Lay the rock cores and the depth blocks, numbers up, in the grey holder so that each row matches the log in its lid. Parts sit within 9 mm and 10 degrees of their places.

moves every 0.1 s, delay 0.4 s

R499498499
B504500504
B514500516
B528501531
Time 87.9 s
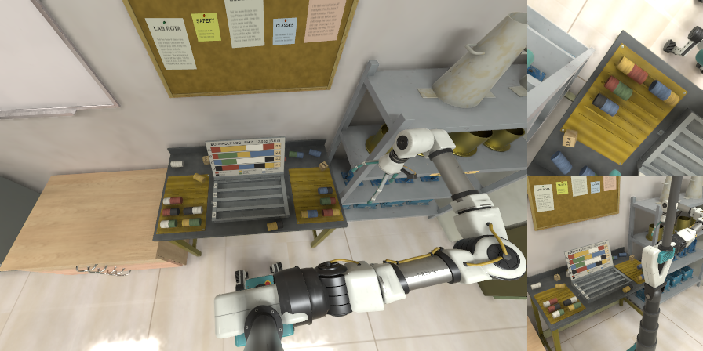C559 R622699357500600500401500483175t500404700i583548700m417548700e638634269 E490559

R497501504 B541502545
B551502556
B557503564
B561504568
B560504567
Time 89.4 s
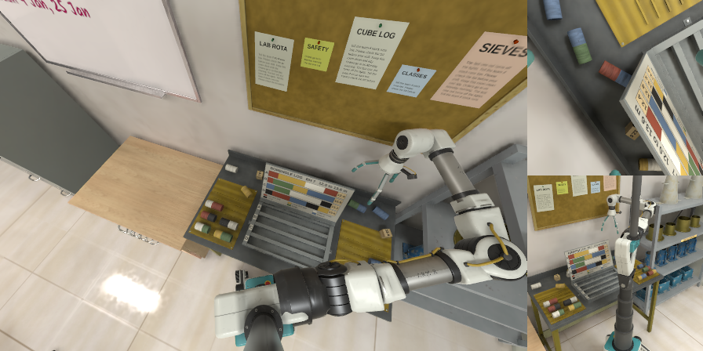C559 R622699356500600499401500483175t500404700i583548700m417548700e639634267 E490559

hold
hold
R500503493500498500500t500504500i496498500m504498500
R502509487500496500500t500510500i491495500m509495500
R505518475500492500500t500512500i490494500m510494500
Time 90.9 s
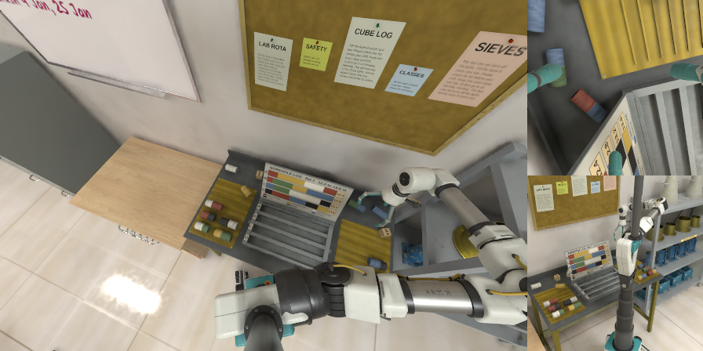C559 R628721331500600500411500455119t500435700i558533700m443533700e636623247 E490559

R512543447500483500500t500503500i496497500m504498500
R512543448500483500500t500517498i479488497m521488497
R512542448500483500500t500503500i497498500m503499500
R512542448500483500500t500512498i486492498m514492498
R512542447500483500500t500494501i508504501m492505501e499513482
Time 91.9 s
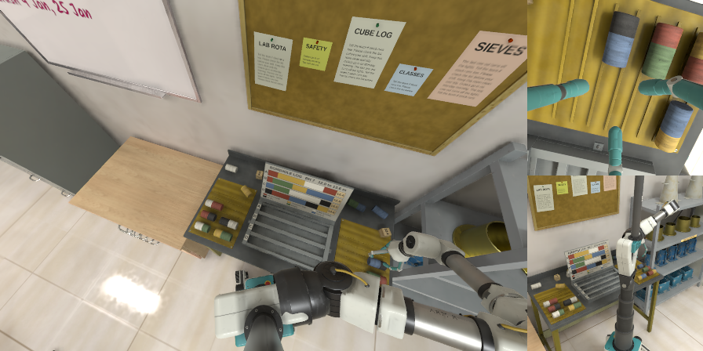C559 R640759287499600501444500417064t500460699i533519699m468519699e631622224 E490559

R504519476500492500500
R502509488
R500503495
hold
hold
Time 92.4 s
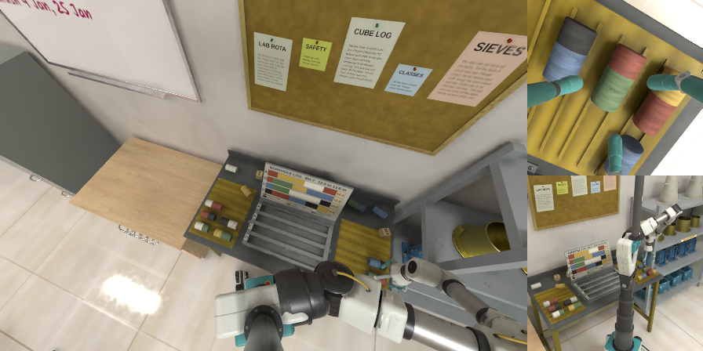C559 R645775268500600501463500407075t500456700i538522699m462522699e630629217 E490559

hold
hold
hold
R497498502
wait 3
R499505502
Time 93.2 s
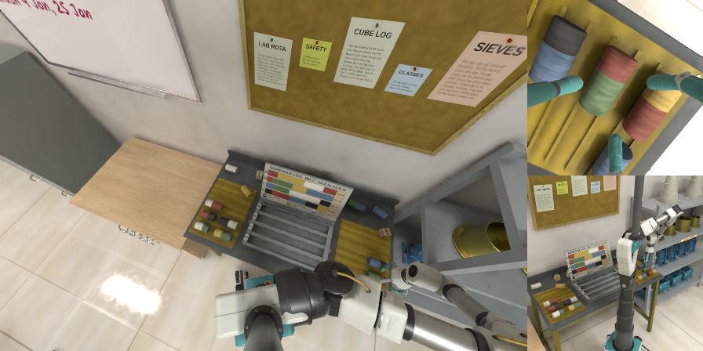C559 R645777266500600500466500406075t500456700i538522699m462522699e630630216 E490559

R499512502499500499500
R499522502
R499529501e512524515
R498530501
R498526500
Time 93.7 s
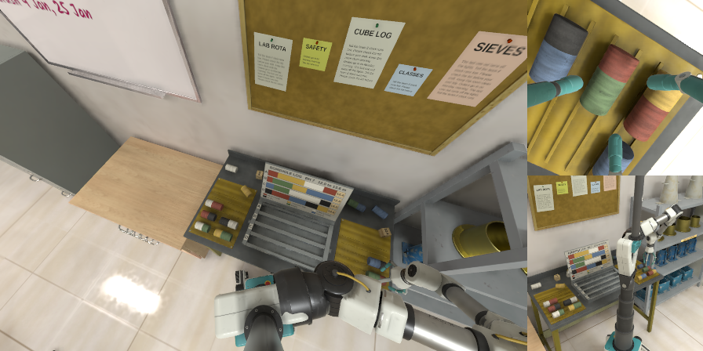C559 R645778266500600500466500406075t500456700i538522699m462522699e631630216 E490559

R498519499
R498513500
R498507501
hold
hold
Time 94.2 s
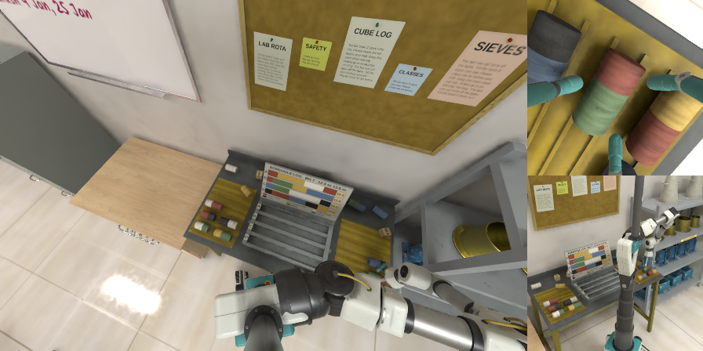C559 R645789266500600500466500406075t500456700i538522699m462522699e635637223 E490559

hold
Rt500503500i497499500m502498500
Rt500509500i493496500m507496500
Rt500512500i489494500m510494500
Rt500512500i489494500m510494500
Rt500503499i497498499m503498499
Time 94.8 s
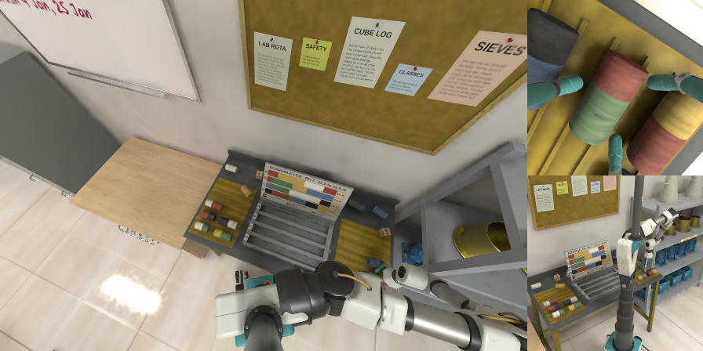C559 R645792266500600500466500406075t500456700i538522699m462522699e636640225 E490559

Rt500509497i491493497m510493497
Rt500516495i483487494m518488494
Rt500519495i483487494m518487494
R498497500t500522495i484485495m515486495
R498491500i489485496m510485496
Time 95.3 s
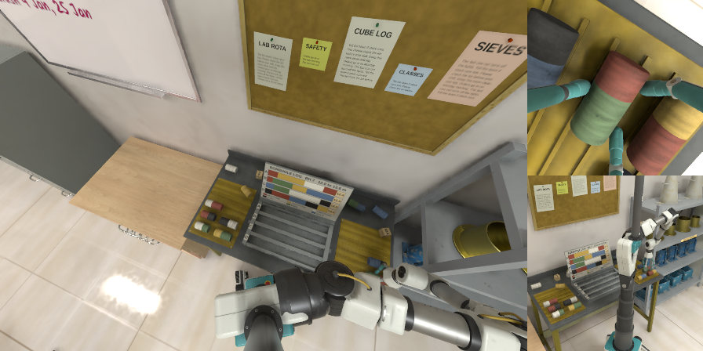C559 R645792266500600500466500406056t500465700i529518699m471518699e636639225 E490559

R498483500t500521496i490484497m509484497
R498469501m508483497
R497458501i491483496e487480478
R494456503500497500500
R487461506500494500500t500522495i494483496m508484496
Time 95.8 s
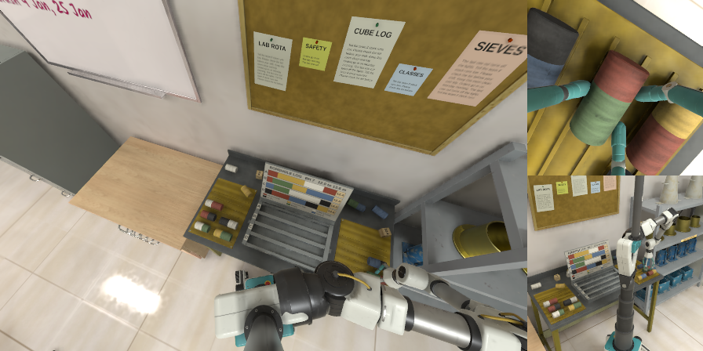C559 R645791266500600499466500406046t500466699i522516698m479517697e636639225 E490559

R474470514500485500500
R461477523500477500500i494483496m506484496
R450484530500470500500e505496517
R443489533500466501500e509503524
R440493535500464501500i495483497m504484497e513510529
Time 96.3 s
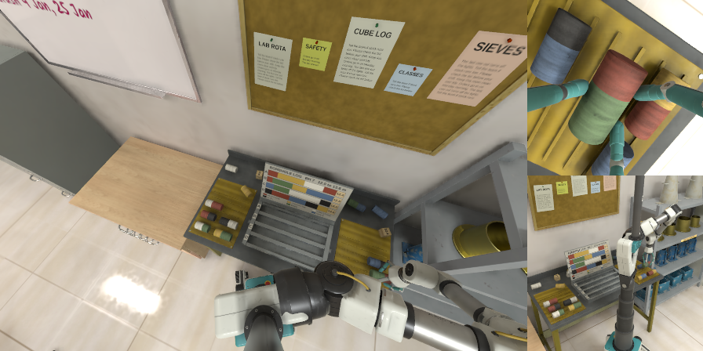C559 R643776267501600500470500405046t500464699i522515698m478515698e631630218 E490559

R439495535500463501500e515514534
R439496536500463501500e516519538
R439496535500463501500e515524542
R439496534500463501500e515528544
R439496534500463500500e514532548
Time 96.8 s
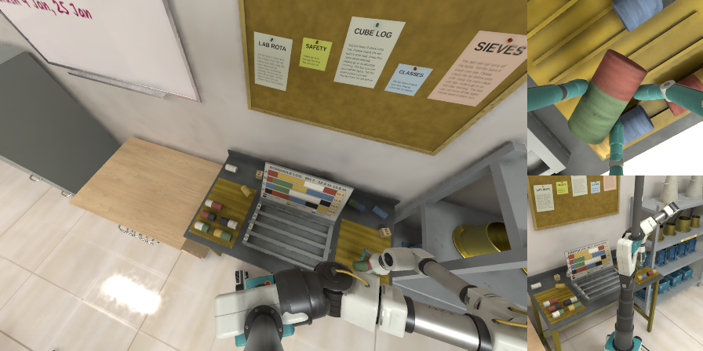C559 R619771281500600500522500402046t500463699i522514699m478514698e634628228 E490559

R439497534500463500500e512536553
R439497535500463501500e508538557
R440497535500464501500e504540559
R440497534500464501500e499543561
R439498534500464501500
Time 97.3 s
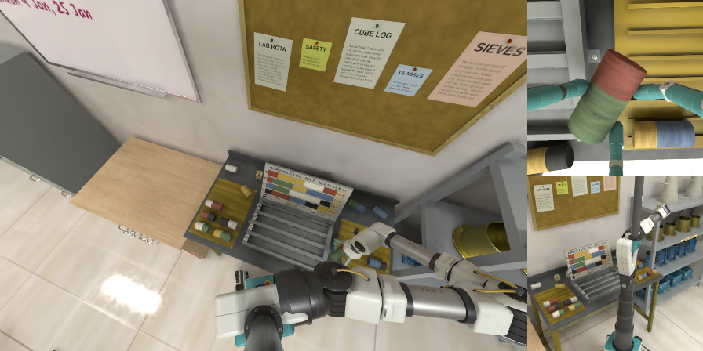C559 R593770296500600499570499429046t500463699i522514699m478514698e641641247 E490559

R439498533500463501500
R439498534501463501500
R440498534501463501500
R440499533501463501500
R440499533501463501500
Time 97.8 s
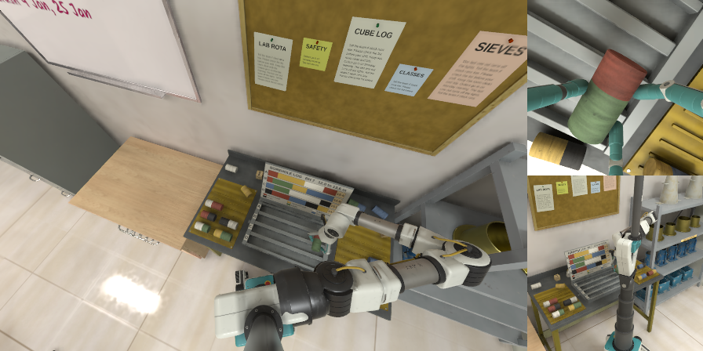C559 R570769309500600498596500471046t500463699i522514699m478514698e641656270 E490559

R440500532500464501500
R440500533500464501500e456522556
R440501533500464501500
R440501533501463502500
R440502533501463502500
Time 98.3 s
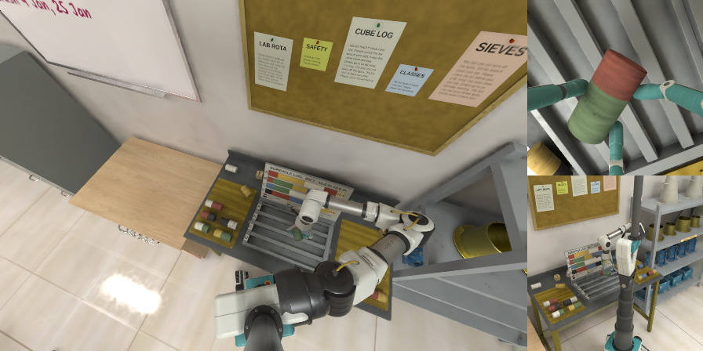C559 R545770324499600499597501526046t500463699i522514699m478514698e629674299 E490559

R441502532501463502500
R444502530501466501500
R450502527501469501500
R461501521501476501500
R473500514500483501500
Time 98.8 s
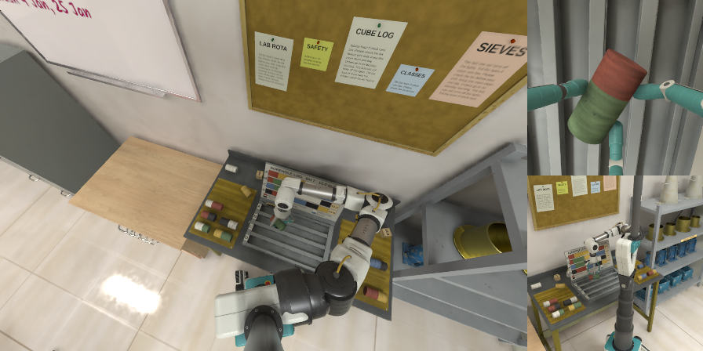C559 R518771340499600498565503576046t500463699i522514699m478514698e604684325 E490559

R485499507500491501500
hold
hold
hold
hold
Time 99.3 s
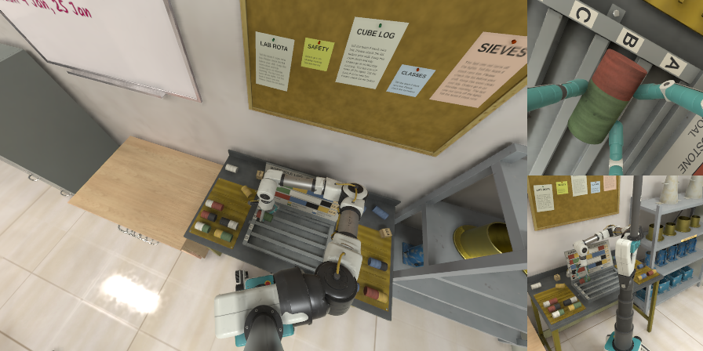C559 R503773349499600497535503593046t500463699i522514699m478514698e590686334 E490559

hold
R500498498
R500498496
hold
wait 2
R500503499499499498500
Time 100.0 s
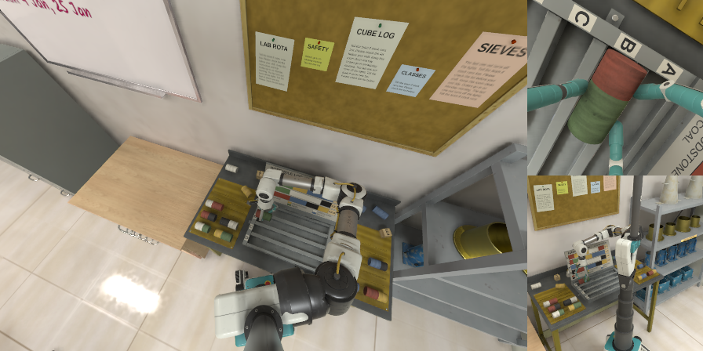C559 R502773349498600497535503594046t500463699i522514699m478514698e590686334 E490559

R502509499499499496500
R502517499498500496500
R501523498499500497500
R501525498t500524494i496483496m504484497
R500524497500500499500
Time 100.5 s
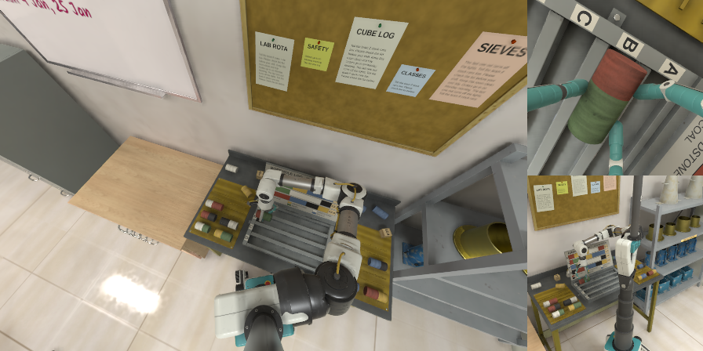C559 R502773348498600497535503594046t500463699i522514699m478514698e589686334 E490559

R499519498
R498516498
R498511499
R498507499
R498503499
